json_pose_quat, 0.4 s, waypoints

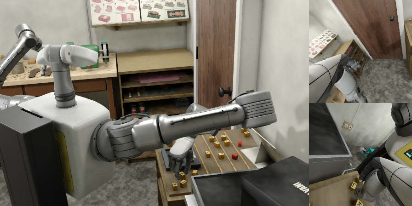R 344 -249 68, 1 1 -100, -100 10 -1, 15, tips 15 29 134, 17 73 135, 7 47 80, -11 44 71. L 381 557 338, 0 0 -100, -100 0 0, 104, tips 9 10 133, 25 -112 135, 6 -113 135, -11 -113 131. Camera -527 -881 823, 70 60 -39, 64 -77 -5
{"right": {"position": [0.344, -0.249, 0.068], "rotation": [0.004, -0.671, 0.741, 0.000], "gripper": 0.015, "thumb": [0.015, 0.029, 0.134], "index": [0.017, 0.073, 0.135], "middle": [0.007, 0.047, 0.080], "ring": [-0.011, 0.044, 0.071]}, "left": {"position": [0.381, 0.557, 0.338], "rotation": [0.001, 0.707, -0.707, 0.000], "gripper": 0.104, "thumb": [0.009, 0.010, 0.133], "index": [0.025, -0.112, 0.135], "middle": [0.006, -0.113, 0.135], "ring": [-0.011, -0.113, 0.131]}}

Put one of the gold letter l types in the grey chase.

{"right": {"position": [0.344, -0.252, 0.052], "rotation": [-0.002, -0.668, 0.744, 0.001], "thumb": [0.014, 0.029, 0.134], "middle": [0.007, 0.046, 0.079]}}
